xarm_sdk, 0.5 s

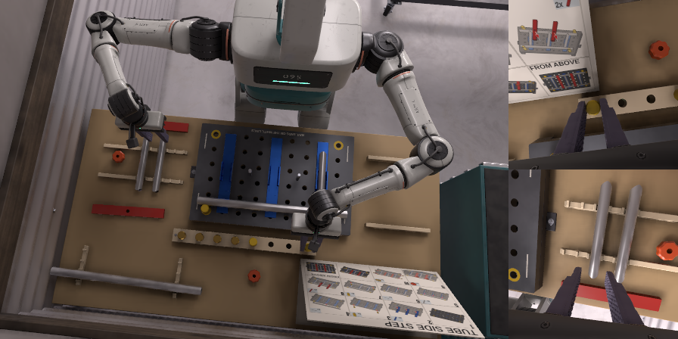R 273 -396 902, 0 10 -100, -2 -100 -10, 42. L 571 96 885, 34 0 -94, -1 -100 0, 24. Base. Camera 649 -53 2110, -24 -3 -97, -8 100 -1
right.set_servo_cartesian([273.5, -396.3, 901.6, -174.4, -0.1, -1.0])
right.set_gripper_position(277)
left.set_servo_cartesian([570.6, 95.8, 884.7, -179.9, -19.9, -0.9])
left.set_gripper_position(160)
base.move(0.0, 0.0, 0.0)

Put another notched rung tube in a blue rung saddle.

right.set_servo_cartesian([274.5, -396.8, 887.6, -174.9, 0.0, -1.0])
left.set_servo_cartesian([570.6, 95.8, 885.2, -179.9, -20.0, -0.9])
left.set_gripper_position(0)
